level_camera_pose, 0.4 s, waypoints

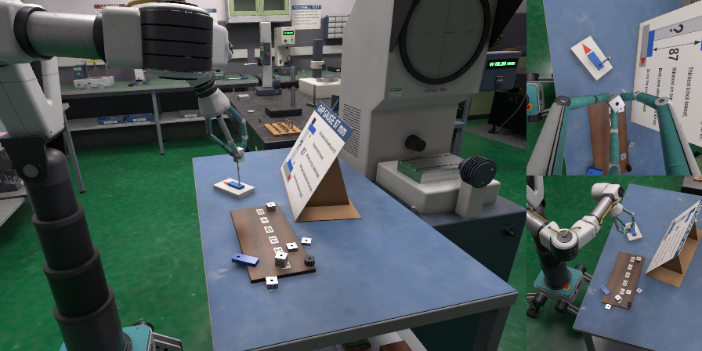R -86 319 958, 31 91 25, 91 -21 -36, 24, tips 0 -17 199, 15 9 199, -17 10 199. Base. Camera 498, -1 38 92, 100 3 0
R478580490531591525591479464024t500500500i500500500m500500500 B500500500

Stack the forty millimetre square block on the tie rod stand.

R477580508529591529594480472009t500508498i494496498m511491496
